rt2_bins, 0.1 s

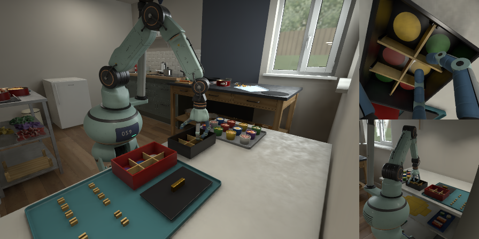R 414 175 831, 0 0 -100, 100 1 0, 87, tips 0 -111 126, 19 11 145, -18 10 145. Base. Camera 882 -470 1194, -64 69 -33, 73 68 0

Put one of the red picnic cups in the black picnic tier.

0 128 128 135 128 128 128 87 128 128 128 129 129 128 127 129 128 128 128 128
